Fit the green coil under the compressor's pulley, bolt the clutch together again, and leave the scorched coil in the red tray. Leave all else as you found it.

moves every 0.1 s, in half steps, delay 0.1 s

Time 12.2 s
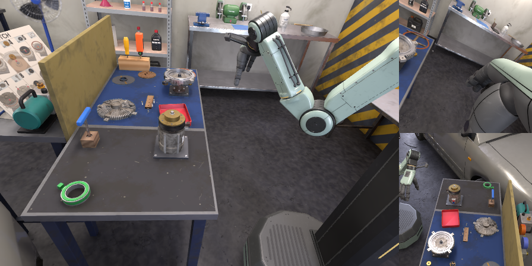C537 R550583469492599512523490597115t519487648i527625649m505626650r484626645e607588401

hold
R500496500
R500486500e500488500
R500474500e502474499
R500464500e502462499
R500456500e498458501
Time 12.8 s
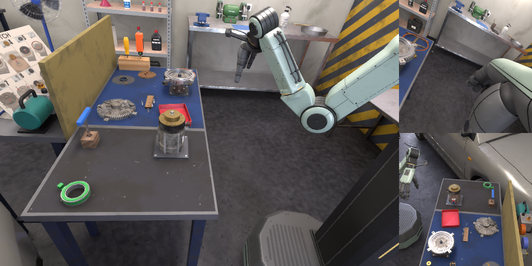C537 R549578469492599512523490597115t519487648i527625649m505626650r484626645e607585401

R500448500e494456502
R500450500e494456502
R500456500e498458501
R500460500e500460500
R500462500e502462499
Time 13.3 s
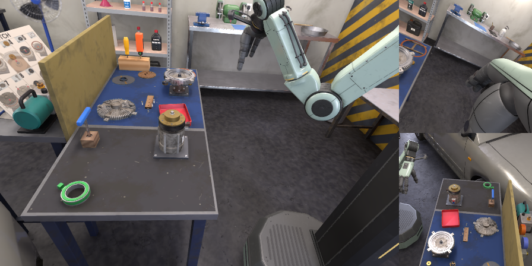C537 R549565469492599512523490597115t519487648i527625649m505626650r484626645e606573401

R500462500e502462499
R500460500e502460499
R500460500e502458499
R500458500e500458500
R502460499e502460499
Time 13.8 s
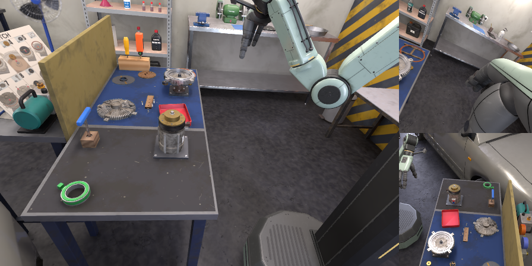C537 R549554469492599512523490597115t519487648i527625649m505626650r484626645e606562401

R502458499e500460500
R500462500e502460499
R500462500e502460499
R499466498e504462498
R499474498e507468495
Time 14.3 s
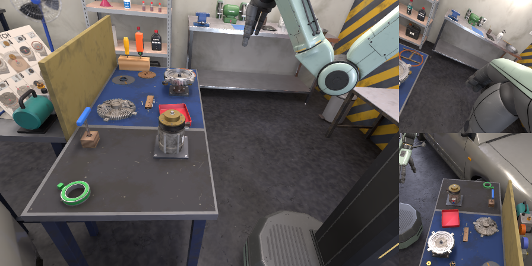C537 R550543468492599512523490597115t519487648i527625649m505626650r484626645e606549401

R500488500e506482498
hold
hold
hold
hold
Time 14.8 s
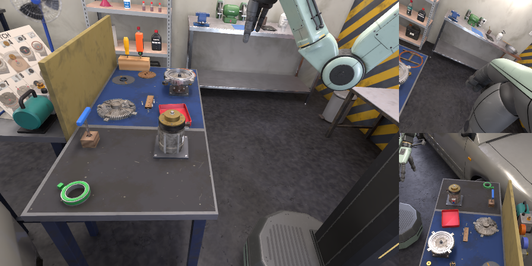C537 R550541469492599512523490597115t519487648i527625649m505626650r484626645e607546401

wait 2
Ri501500500m501500500r500485501
Ri502500500m502500500r500454492
Ri503500500m502500500r502428461
Rm502500500r503440441
Rr503471449
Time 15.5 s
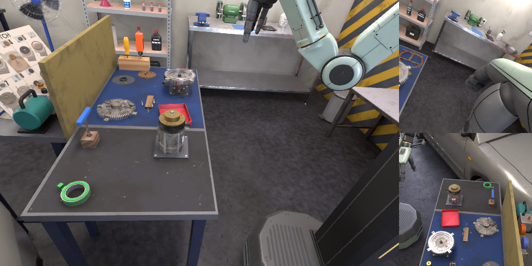C537 R550541469492599512523490597115t519487648i529625649m507626650r484577635e607546401

Rr501494474
Rr500499491
Rt500501500i500498501m500499500r500500494
R500502494500496500500t500504501i500493501m500496500r500501496
R498506484500490500500t500507501i500490501m500492500
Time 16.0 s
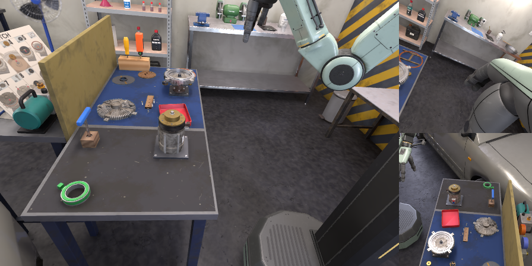C537 R550541469492599512523490597115t520487648i530625649m508626650r486547582e607546401

R498512468499482498500t500509501i500489500m500490500
R497518458498474496500t500510500i500490499m500489500
R495522452498468496500t500511500i500490500m500489500
R495524448498466496500t500511500i500490500m500489500
R495524446499466498500t500511500i501490500m500489500
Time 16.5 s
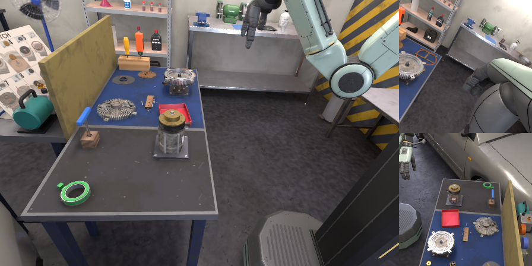C537 R549545460492599510504490599089t520501649i530608650m508611650r486548580e613550396

R495524446499466498500t500511500i500489500m500489500
R495524446498466496500t500511500i500489500m500489500
R495524448498466496500t500510500i500489500m500489500
R495524446498466496500t500510500i500489500m500489500
R495524446498466496500t500509500i500495500m500489500
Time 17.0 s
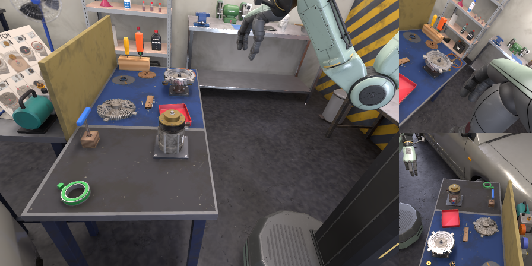C537 R547552445493599507471491595056t520517649i531591650m508594650r486548580e625554388

R495524446497466499500t500509500i500495500m500495500
R495524446497466499500t500503500i500496500m500495500
R495524448498466496500t500503500i500497500
R495524448498466496500m500499500
R495524446497466497500t501512498i500494499m500495499r500500498
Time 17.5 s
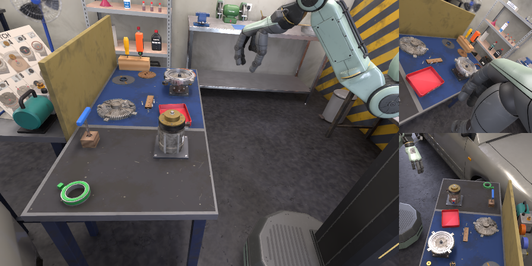C537 R546558429494600504442493581036t520527649i531582650m508583650r486548580e635556383

R495522446497466497500t500502500i500499500m500499500r500500499
R493522447498466496500i500501500r501500500
R495524446498466496500r500500501
R495526446497466497500t499499500
R495524446497466499500
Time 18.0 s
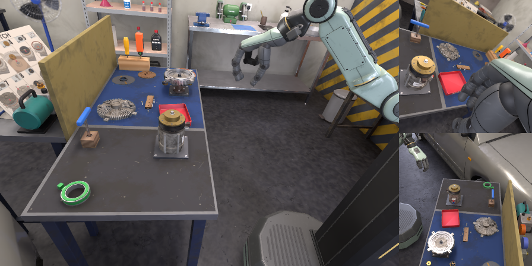C537 R544565414497600502418497558031t520531649i531581650m508581650r487548579e642556381

R494522448499468498500
R495520452498470496500
R495518463497476497500
R498514475497484499500
R498506486500490500500
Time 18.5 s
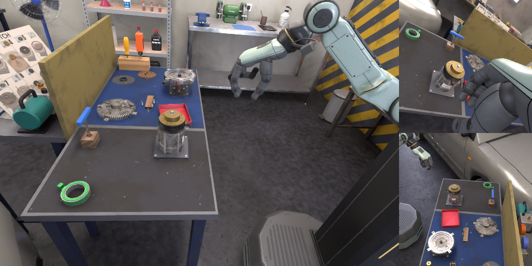C537 R543571401500600500405500532031t519531649i531582650m508581650r486548580e646557379

hold
R500500500
hold
R500500500
B504500498
B514500494
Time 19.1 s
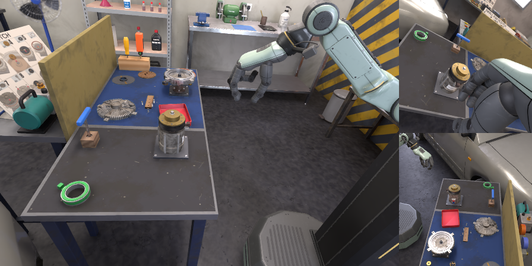C537 R543572399500600500404500528031t519531649i531582650m508581650r486548580e647557379

B526500489
B537500485
B546499481
B552499478
B555499478
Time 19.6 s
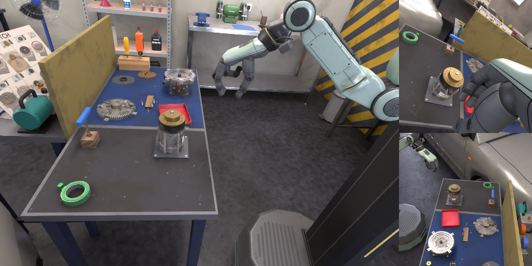C537 R529572407500600501405499532031t519531649i531582650m508581650r486548580e632557382

B554499479
B551499480
B545499482
B536499485
B525500490
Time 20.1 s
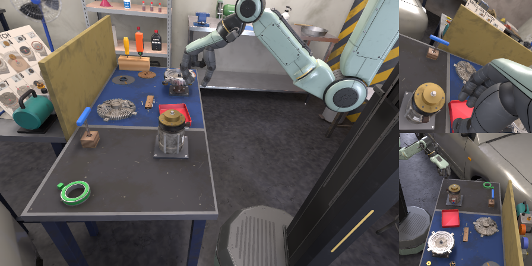C537 R503572422500600500408500540031t519531649i531582650m508581650r486548580e604557389

B512500496
hold
hold
hold
hold
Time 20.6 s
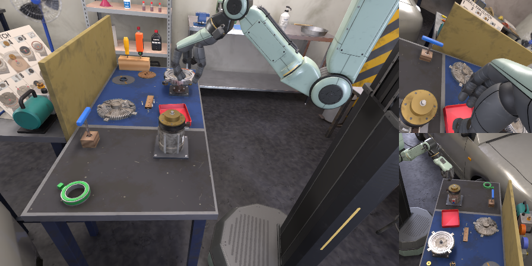C537 R498572426500600500409500541031t519531649i531582650m508581650r486548580e598557391

hold
hold
hold
R501498497
R492500486500496500500
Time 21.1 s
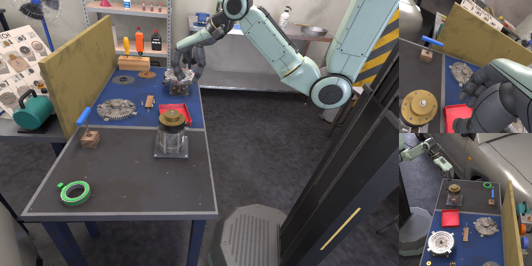C537 R498572426500600500409500541031t519531649i531582650m508581650r486548580e598557391

R480500474500490500500
R470500459500486500500
R463500448500484500500
R470500454498486501500
R480498467498488501500
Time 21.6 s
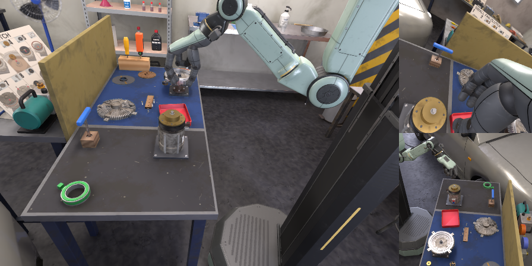C537 R492572417500600501405500533031t519531649i531582650m508581650r486548580e594557392

R489500485
hold
R500500500
hold
R497500499
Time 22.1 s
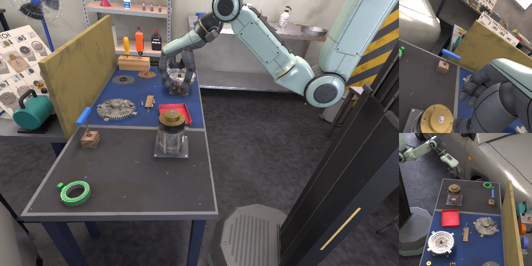C537 R489572413500600500404500528031t519531649i531582650m508581650r486548580e593556392

R485504500500498500500
R466512501500496500500
R440520501500492500500
R421526498500490500500
R410528498500490500500
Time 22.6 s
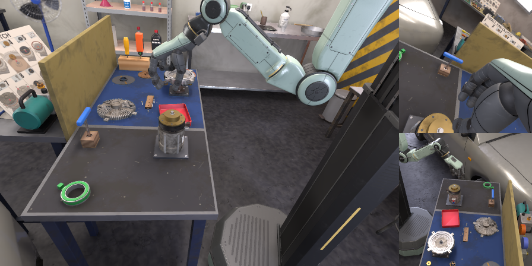C537 R479575413500600500403500523031t519531649i531582650m508581650r486548580e587556394

R406530498500488500500
R403532497501488502500
R402532500499488503500
R404530499499488503500
R404530499501488502500
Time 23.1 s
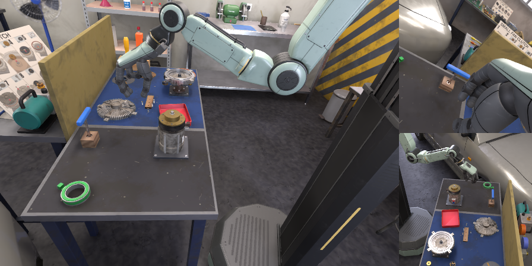C537 R453584412501600499401501512031t519531649i531582650m508581650r486548580e566552397

R404532499501488502500
R404530499500490504500
R410528498500490504500
R419526499501490502500
R428522500501492502500
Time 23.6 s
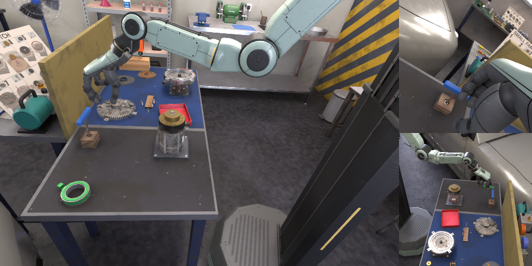C537 R428592412501600500400501502032t519531649i531582650m508581650r486548580e544541401

R439518499502492504500
R445518499502494504500
R450516499499494503500
R456512499499494503500
R470510500
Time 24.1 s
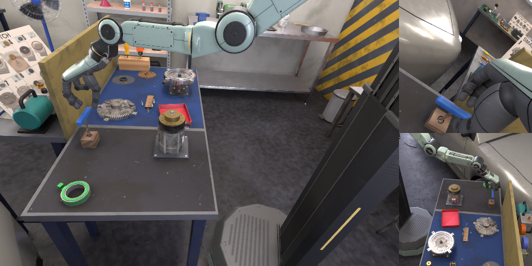C537 R412597411501600499400501495032t519531649i531582650m508581650r486548580e527528404

hold
hold
hold
R500498500
R502500499 B501500500
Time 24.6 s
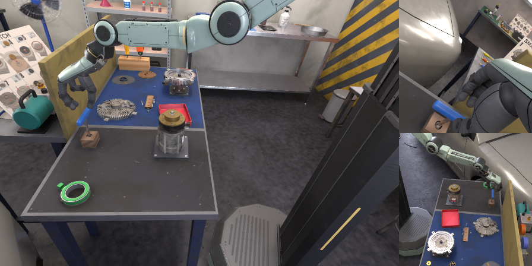C537 R409598411500600500400500494032t519531649i531582650m508581650r486548580e522523404

R506500498 B503500500
R514502496 B507500500
R518500497 B510500500
R520502496 B511500500
R516502496 B510500500
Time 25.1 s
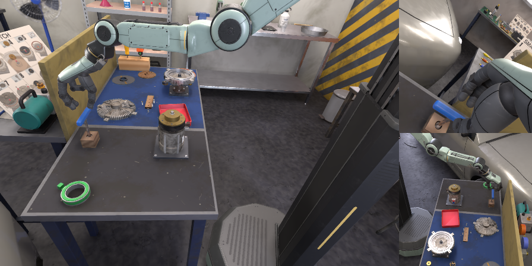C537 R409598411499600500400499494032t519531649i531582650m508581650r486548580e523527404

R513500495 B507500500
hold
R504498500
hold
hold
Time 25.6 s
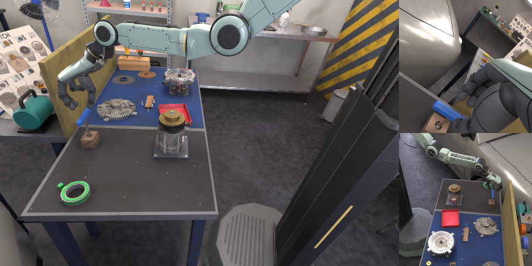C537 R409598411500600500400500494032t519531649i531582650m508581650r486548580e523530404

hold
R496516502
R496530502
R496536502
R496536502500498500500t500502500i500498500m500498500
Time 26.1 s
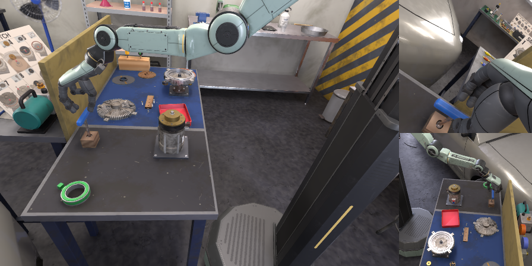C537 R409602412500600500400500494032t519531649i531582650m508581650r486548580e522529405

R496536502t500505500i500495500m500495500
R496530502i500495500
R498518501t500504500i500495500m500495500
Rt500504500i500495500m500495500
Ri500495500m500495500
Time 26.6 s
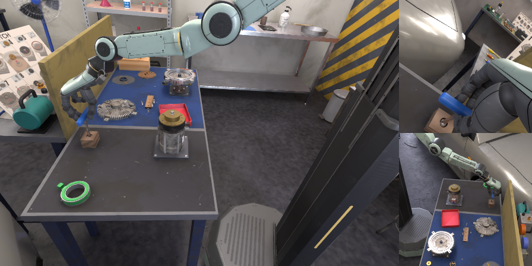C537 R408610412500600500400500493021t519536649i531576650m508575650r486548580e518524405

Rt500504500i500495500m500495500
Rt500504500i500495500m500495500
Rt500499500m500500499
Rt501507498i499497499m500497498r500500499
Rt502515496i499494498m500494497r500500496
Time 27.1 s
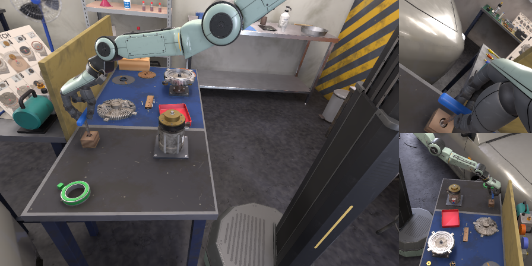C537 R408609412500600500400500493015t519537649i531570651m508571650r486548580e518524405

Rt502521493i499492496m500491496
Rt502519494r500500496
R500498500t502519494i498490497m499490497r500500497
R500482500i498490497r500500497
R500462500m499490496r500501497
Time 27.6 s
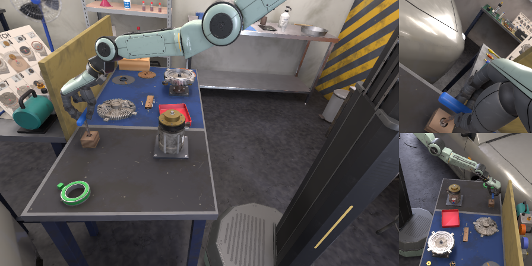C537 R408609412500600500400500493011t520540648i531570650m508570650r486549574e518524405

R500448500
R503438501r500501497
R511436500500504500500
R520438500502510499500m499491496r500501497
R535444501501516497500
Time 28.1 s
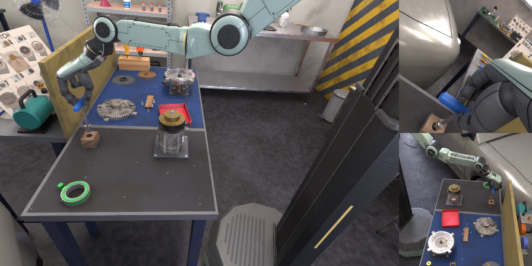C537 R410593412499600500400499497011t520539649i531570650m508570650r486550570e525532404

R546446500499522498500
R552448500499524498500r500501499
R559444501500526500500
R566440503500530500500
R574442501499534498500
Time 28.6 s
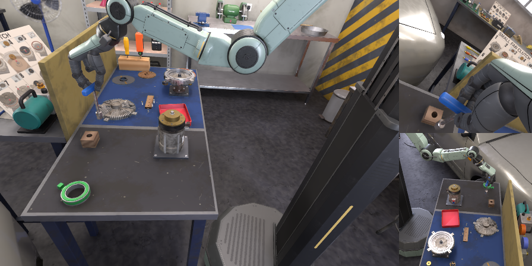C537 R423579412499600500402499517011t520539649i531570650m508570650r486551568e536540401

R582444500501536497500
R590454502501536497500
R594464502498536496500
R598476500498536496500
R600488501501538497500
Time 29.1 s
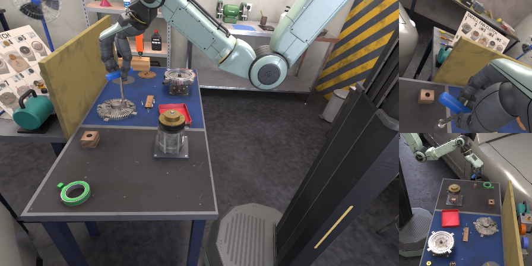C537 R447566413499600500413499549011t520539649i531570650m508570650r486551568e551548396

R605498502501538497500
R607504501501536497500
R603506502500534496500
R597508503498532496500
R577506502499526498500
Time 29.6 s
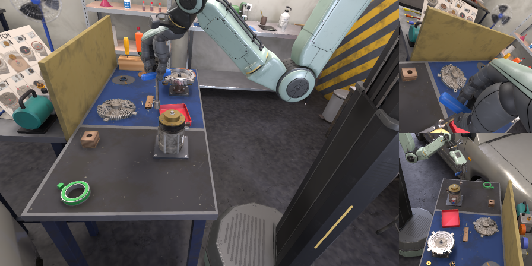C537 R478566413499600500437500577011t520539649i531570650m508570650r486551568e574555393

R553506502501518497500
R526504500501510497500
hold
R500500500
hold
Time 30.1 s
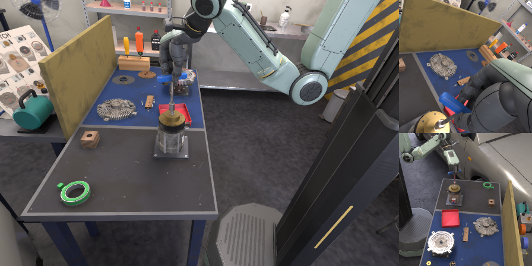C537 R485567413499600500444500583011t520539649i531570650m508570650r486551568e579556393

hold
R500502500502498499500
R500506500506496498500
R502508499
R502508499t501519493m500492496
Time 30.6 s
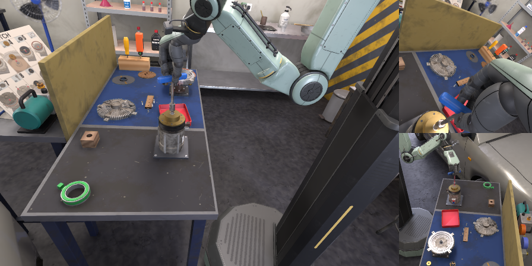C537 R485568413501600502442498582011t520539649i531570650m508570650r486551568e579556392

R500506500
R500506500
R500508500
R500508500
R500504500
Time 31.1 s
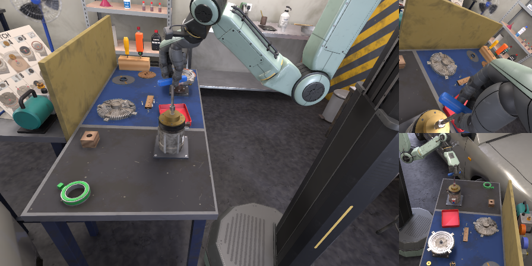C537 R485570413501600503442498582011t520540648i531570650m508570650r486551568e581556393

R500502500
hold
hold
R500498500500486500500
R500498500500470500500
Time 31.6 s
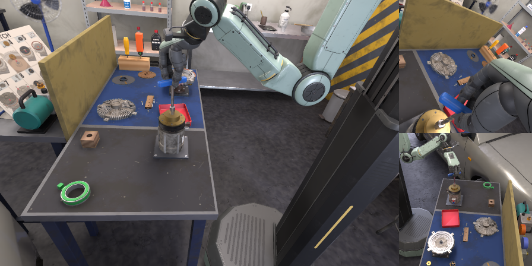C537 R485571413501600503441498581011t520540648i531570650m508570650r486551568e581556393

R502498499501454502500
R502498499501442502500
R503498501500438500500
R500498500498436501500
R500500500498436501500
